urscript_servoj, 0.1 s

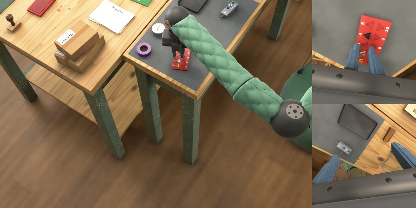R joints 99 56 -68 110 -74 115 -122, 669 -314 268, 0 0 -100, 0 -100 0, 110. L joints 93 24 -88 88 92 -94 -47, 843 0 32, 0 1 -100, -94 35 0, 19. Torso joints 503. Camera 1009 906 1361, -3 -47 -88, -98 18 -7
servoj([1.7365, 0.9818, -1.1909, 1.9201, -1.2929, 2.0137, -2.1223]) # right
rq_move(0) # right
servoj([1.6173, 0.4229, -1.5283, 1.5311, 1.6014, -1.6340, -0.8210]) # left
rq_move(212) # left
set_torso([0.503])

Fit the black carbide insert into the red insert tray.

servoj([1.6237, 0.4020, -1.5372, 1.5319, 1.6085, -1.6262, -0.7978]) # left
